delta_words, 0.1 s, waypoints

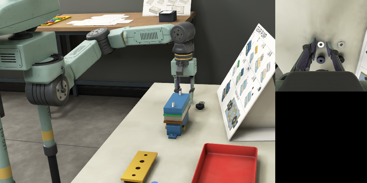R 140 527 1375, 0 100 0, 95 0 -31, 31. Base. Camera 1406, -2 34 94, 100 7 0

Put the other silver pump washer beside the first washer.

R up 29 tipaway 0 B500500500
